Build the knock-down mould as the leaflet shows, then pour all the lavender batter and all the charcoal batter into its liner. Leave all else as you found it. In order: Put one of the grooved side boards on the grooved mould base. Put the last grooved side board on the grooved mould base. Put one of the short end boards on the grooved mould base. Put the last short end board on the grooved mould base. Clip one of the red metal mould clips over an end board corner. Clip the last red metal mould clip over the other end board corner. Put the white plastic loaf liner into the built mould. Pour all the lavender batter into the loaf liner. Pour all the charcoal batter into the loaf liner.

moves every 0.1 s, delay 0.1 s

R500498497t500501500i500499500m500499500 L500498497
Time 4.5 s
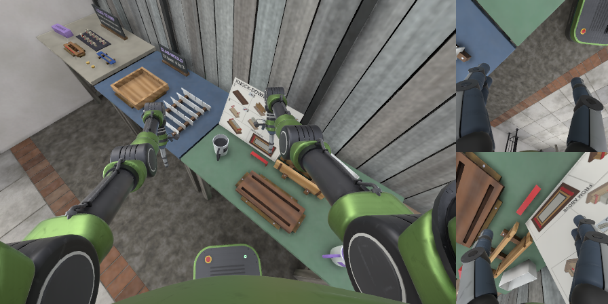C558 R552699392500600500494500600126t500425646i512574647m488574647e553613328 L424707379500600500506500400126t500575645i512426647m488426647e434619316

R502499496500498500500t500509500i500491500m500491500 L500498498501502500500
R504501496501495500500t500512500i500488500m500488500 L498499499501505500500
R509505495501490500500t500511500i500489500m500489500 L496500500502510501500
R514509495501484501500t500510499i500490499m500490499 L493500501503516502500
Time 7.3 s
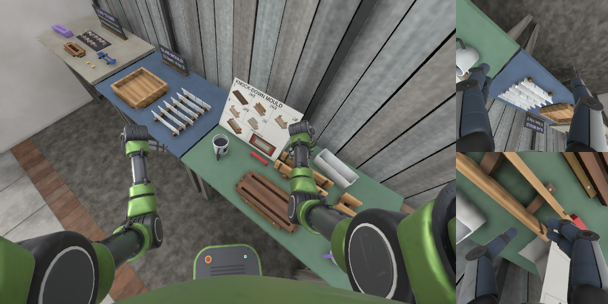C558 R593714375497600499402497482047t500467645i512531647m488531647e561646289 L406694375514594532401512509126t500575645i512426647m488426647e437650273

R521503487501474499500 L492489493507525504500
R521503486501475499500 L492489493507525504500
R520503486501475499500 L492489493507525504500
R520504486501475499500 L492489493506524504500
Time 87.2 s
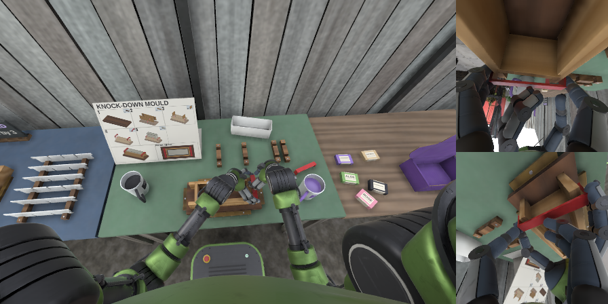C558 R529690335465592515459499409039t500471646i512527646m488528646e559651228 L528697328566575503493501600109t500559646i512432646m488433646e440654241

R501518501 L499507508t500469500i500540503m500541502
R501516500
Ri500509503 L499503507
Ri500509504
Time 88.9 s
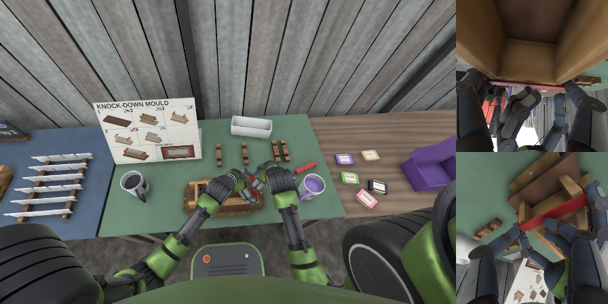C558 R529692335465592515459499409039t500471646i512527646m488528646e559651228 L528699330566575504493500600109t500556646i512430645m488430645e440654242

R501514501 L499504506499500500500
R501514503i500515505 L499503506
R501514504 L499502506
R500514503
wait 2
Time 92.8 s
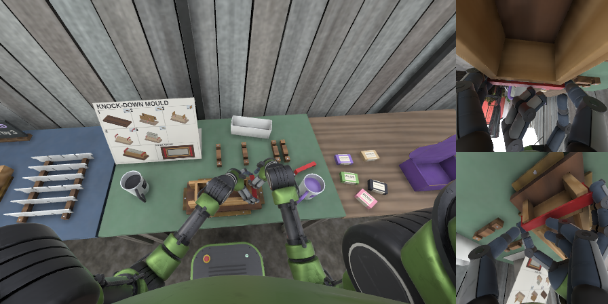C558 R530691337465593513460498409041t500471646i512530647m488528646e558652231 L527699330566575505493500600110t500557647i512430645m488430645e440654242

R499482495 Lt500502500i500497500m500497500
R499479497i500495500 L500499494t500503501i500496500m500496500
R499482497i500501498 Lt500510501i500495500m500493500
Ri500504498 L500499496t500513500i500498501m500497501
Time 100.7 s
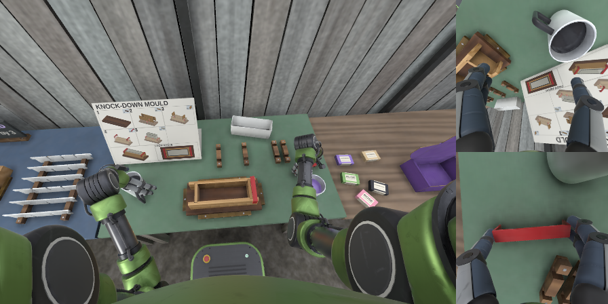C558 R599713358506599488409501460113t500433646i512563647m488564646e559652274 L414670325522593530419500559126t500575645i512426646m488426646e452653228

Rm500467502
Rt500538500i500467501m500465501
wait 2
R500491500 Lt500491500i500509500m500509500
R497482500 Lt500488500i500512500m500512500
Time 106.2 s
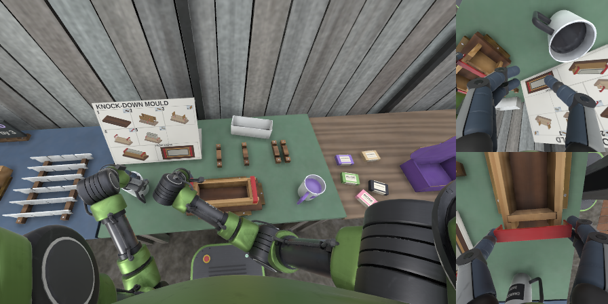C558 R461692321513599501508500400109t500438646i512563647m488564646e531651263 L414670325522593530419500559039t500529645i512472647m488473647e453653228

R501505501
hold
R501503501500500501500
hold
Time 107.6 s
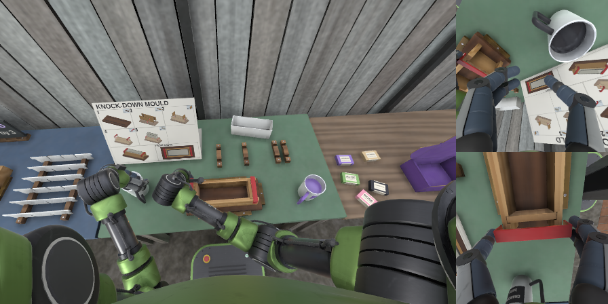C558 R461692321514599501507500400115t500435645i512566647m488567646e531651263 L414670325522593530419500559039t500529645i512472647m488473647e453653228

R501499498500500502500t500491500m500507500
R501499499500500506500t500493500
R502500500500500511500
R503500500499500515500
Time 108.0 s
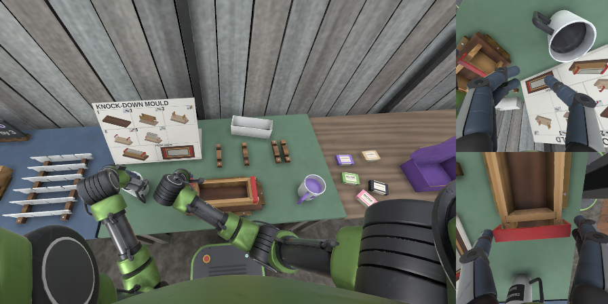C558 R461692321511599501507500400126t500425645i512574647m488574646e531651263 L414670325522593530419500559039t500529645i512472647m488473647e453653229

R504499500499500519500
R505499499498500522500
R505499499499500523500
R504500499498500524500 L502499499
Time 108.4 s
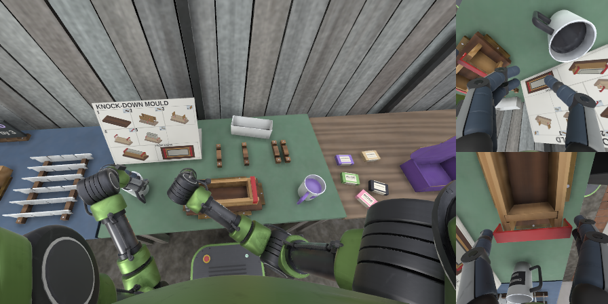C558 R462693321487599499507500400126t500425646i512574647m488575646e542653259 L414670325522593530419500559039t500529645i512472647m488473647e453653228

R504500499498500524500 L508501500500502500500
R504500499498500524500 L517504501500505500500
R504500499499500524500 L532508502500510500500
R504500499499501523500 L546512503500513500500
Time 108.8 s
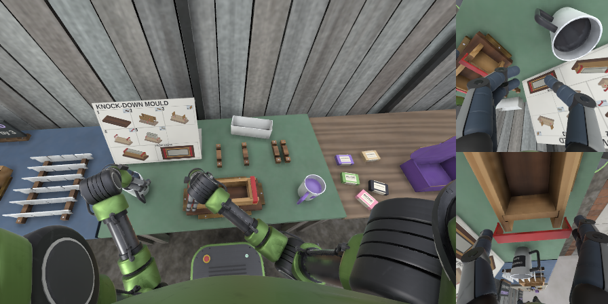C558 R462693321465594497507500400126t500425646i512574647m488575646e550654254 L417670326523593529421500562039t500529645i512472647m488473647e453653228

R504501499499501522500 L558515503500517500500
R503500499499500521500 L563517504500518500500
R503500499499500517500 L564517503500519500500
R502500500499500513500 L560516503500518499500
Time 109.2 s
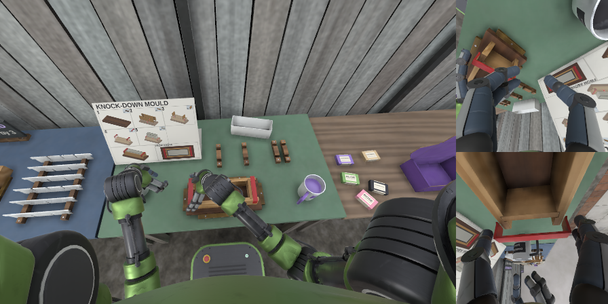C558 R462693321443582497507501400126t500425646i512574647m488574646e557654248 L434675327527593525433500575039t500529645i512472647m488473647e450652222

L550513503501515499500
R501500500500500504500 L537510502501511499500
L522506501
R501500499
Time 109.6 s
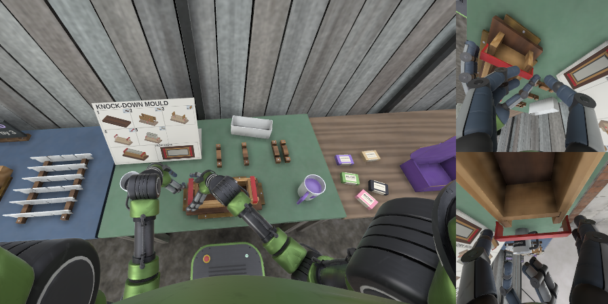C558 R462693321436577496507501400126t500425646i512574647m488574646e560654245 L450679328531593520446500584039t500529645i512472647m488473647e445651219

L504500499500501500500
hold
hold
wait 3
R499500499
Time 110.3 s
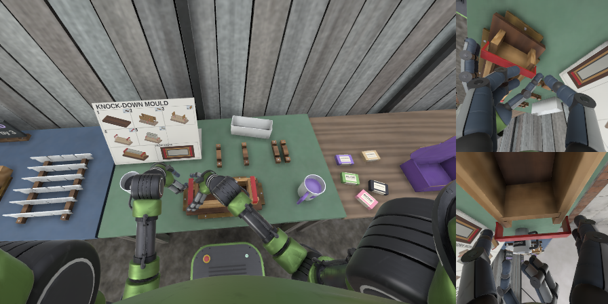C558 R462693321436577496507501400126t500425646i512574647m488574646e560654245 L452680328532593520447500585039t500529645i512472647m488473647e444651219

L500500499
hold
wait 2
R501499499t500504500i500496500m500495501 L503501499
Rt500505500i500495500m500494501 L506503499
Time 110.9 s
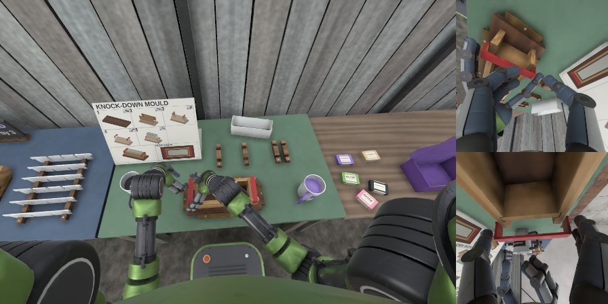C558 R462693321436577496507501400126t500425646i512574647m488574646e560654245 L452680328532593520447500585039t500529645i512472647m488473647e444651219

R502499499m500494500 L510506500
Rt500504500i500496500m500496500 L512507500
Rt500504500i500496500m500496500 L514508500
Rt500505500i500496500m500496500 L514508500
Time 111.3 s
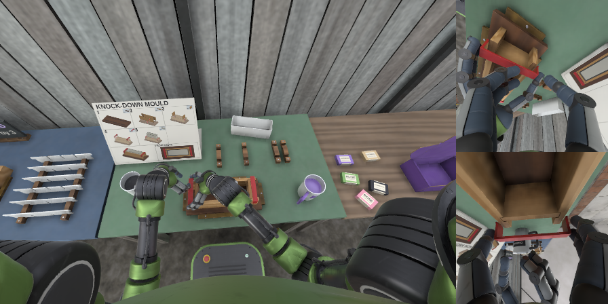C558 R462693321436577496507501400118t500431646i512567647m488567647e560654245 L455682328532593520447500585039t500529645i512472647m488473647e443651219

Rt500504500i500496500m500496500 L513508500
Rt500499500i500496500m500496500 L511507499
Rt500506501i500496501m500496501 L507504499
Rt500522503i500485503m500485503
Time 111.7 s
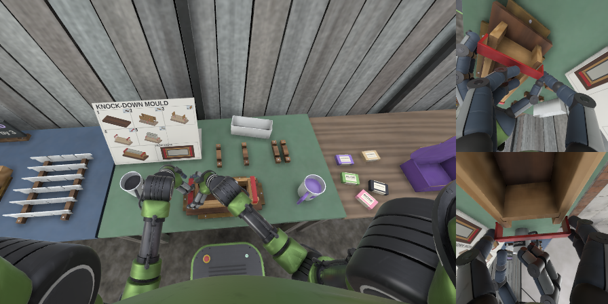C558 R462693321436577496507501400115t500432645i512564647m488564647e560654245 L458685328532593520447500585039t500529645i512472647m488473647e441651219

Rt500538502i500475503m500475503
Rt500540500i500469502m500469502
Rt500539499i500467501m500467501
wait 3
R500500502499500501500 L501504499
R499502504 L502508499
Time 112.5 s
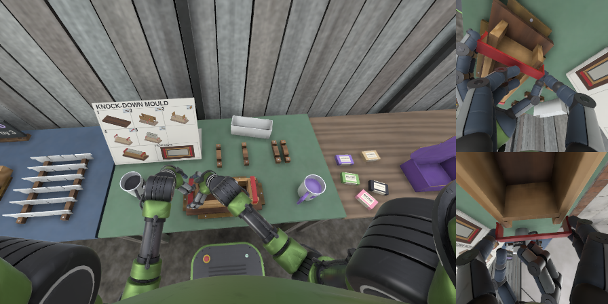C558 R462693321436577496507501400109t500438645i512564647m488563647e560654245 L459685328532593520447500585039t500529645i512472647m488473647e441651219

R499503506499500501500 L502511500
R499505507499500501500 L501511501
R499507507 L500514502
R499508508500500501500t500536500i500464502m500465502 L500516504500500500500
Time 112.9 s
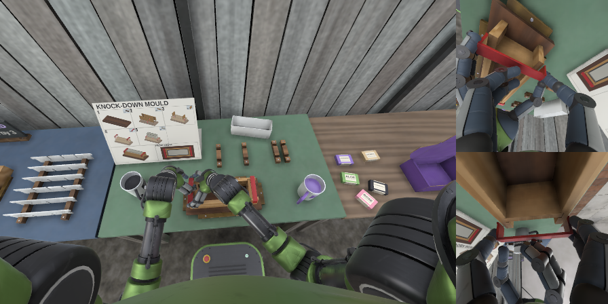C558 R462693323435576495507499400109t500439646i512566646m488565647e559654246 L459686329532593520447500585039t500529645i512474645m488473647e441651219

R499509507 L500516504i500497503
R499510507 L499516504i500496503
Li500496504
L499512503i500496504
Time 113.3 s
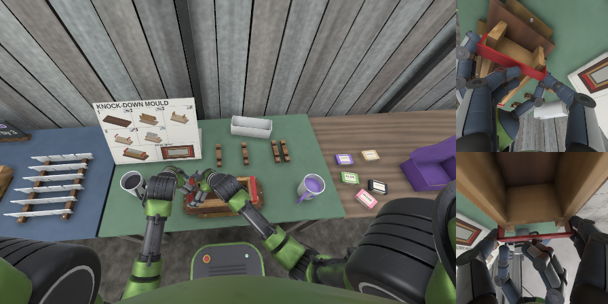C558 R462695325434575494507499400109t500440646i512567646m488566646e558654248 L459688330532593519448501585039t500529645i512474644m488473647e441651221

hold
Rt500534500i500462503m500462502 L500510502501500500500i500496504
Li500496504
Li500496505
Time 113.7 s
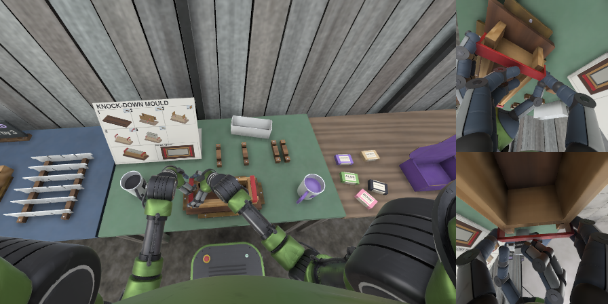C558 R462696325435575494507499400109t500441646i512567646m488566646e558654248 L459689331532593519448501585039t500529645i512473645m488473647e441651221

hold
R499503506 L501511502
R499505506 L501514503i500495504
R499508507 L501516504
R499509507 L500518504
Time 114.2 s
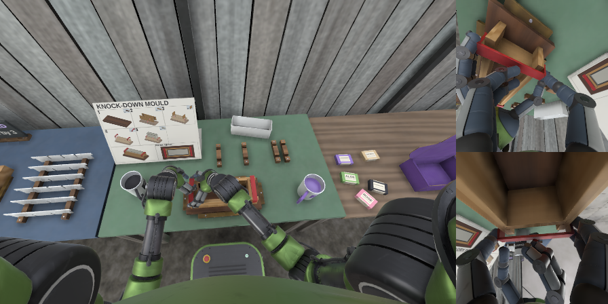C558 R462696325435575494507499400109t500441646i512567646m488566646e558654248 L459689331533593519448501585039t500529645i512473647m488473647e441651221

R498509507 L500518505i500495503
R498508507501500501500i500460502 L500518505i500495503
R498506507 L500517505
R499505507 L500516505
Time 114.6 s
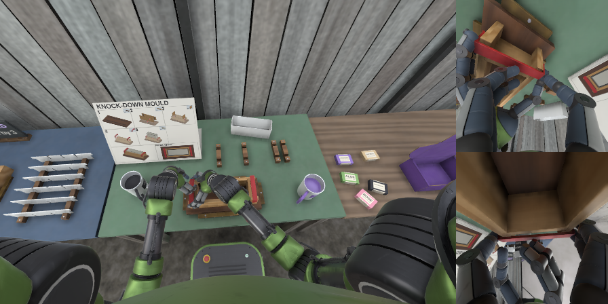C558 R462699325434575494507499400109t500441646i512568646m488567646e558654248 L459691332533593519448501585040t500529645i512471647m488473647e441651222

Rt500536499i500465503m500465502
Li500497503
hold
hold
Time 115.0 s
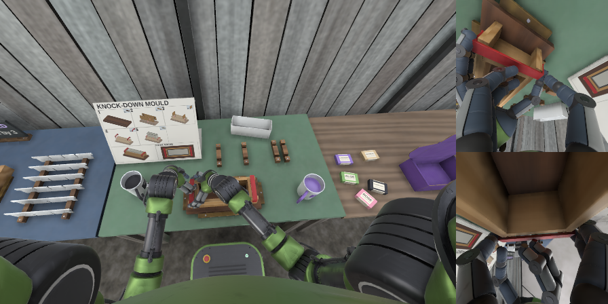C558 R462699326434575495507499400109t500442646i512569645m488568646e558655249 L459692333533593518448501585041t500529645i512470647m488473647e442652224

Rt500533499i500462503m500462503 Li500499503
R499504506 Li500500503
R499504505t500525501i500471504m500471504 L501513502i500501503
R499501499500500498500t500508501i500490502m500491502 L501505498
R499499492500500497500t500499500i500501500m500501500 L501496494i500502503
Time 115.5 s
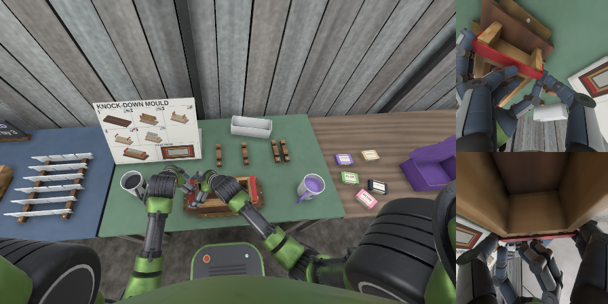C558 R462699326434575495507500400110t500443646i512570645m488569645e558654248 L459692333533593518448502585041t500529645i512469647m488473647e442652224

R500498491500500497500t500498500i500502500m500502500 L501486494
Rt500497500i500503500m500503500 L501479496i500501501
R500499495t500497500i500504500m500504500 L501480497i500501499
Rt500487500i500504501m500505501 L501487497i500501498
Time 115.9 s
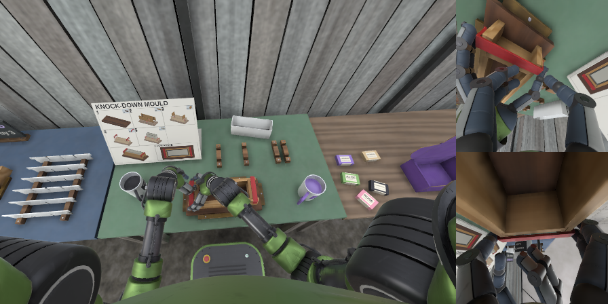C558 R462698321436577495506499400118t500438646i512573645m488572645e560654245 L459687329532593519448500585040t500529645i512472649m488473647e441651218

Rt500486499i500502501m500502501
Rt500485498 Li500500498
Rt500495499i500498501m500498501 Li500500499
Rt500500501
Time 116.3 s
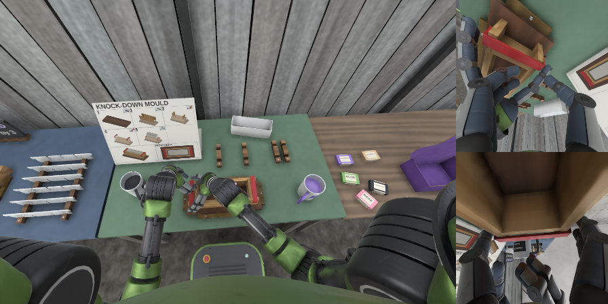C558 R462698322436577495506500400126t500422644i512576645m488575646e560654246 L459685329532593520448500585039t500529645i512472647m488473647e441651219

Rt500503501
R501499499i500499501
R501494499
R500489499
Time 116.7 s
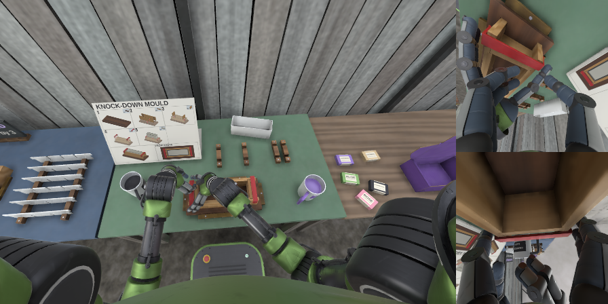C558 R462698321436577495507499400126t500425645i512575646m488574646e560654245 L459685329532593520448500585039t500529645i512472647m488473647e441651219

R500480499
R500474499 L500500499
R500474499
R500478499
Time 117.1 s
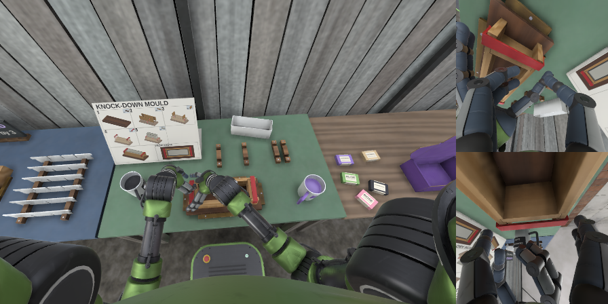C558 R462692321436577496506500400126t500425645i512574647m488574646e560654245 L459685329532593520448500585039t500529645i512472647m488473647e441651219

R500486499
hold
hold
hold
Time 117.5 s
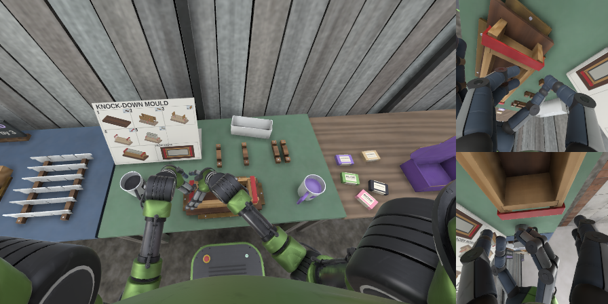C558 R462688321436577495506499400126t500425645i512574647m488574646e560654246 L459685329532593520448500585039t500529645i512472647m488473647e441651219

hold
R505498506500500498500t500509500i500491500m500491500 L498491498
R511497515500501497500t500510501i500495501m500495501 L494482496
R520495529499502494500t500515504i500489503m500488503 L486467493500498500500
R528494540499503492500t500503499i500497499m500496499 L475459489499495500500
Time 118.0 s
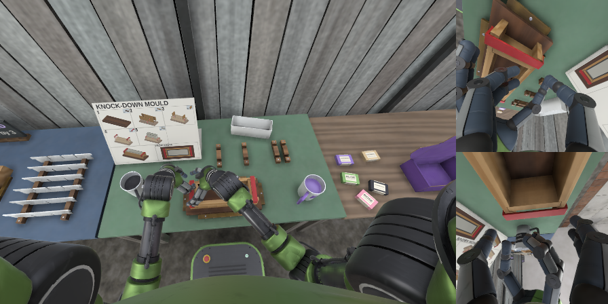C558 R465687326438578496506499400116t500434647i512568648m488568647e558654247 L457681328532592520447500585039t500529645i512472647m488473647e442651219

R534495550499504489500t500502499i500498499m500497499 L459463485498489500500
R538496556500504488500t500498498m500500498 L445475482497484499500
R540498558500504487500t500500499i500498499m500499499 L435485480497480499500
R542498559500504487500t500512502i500490502m500490502 L431490479497479499500
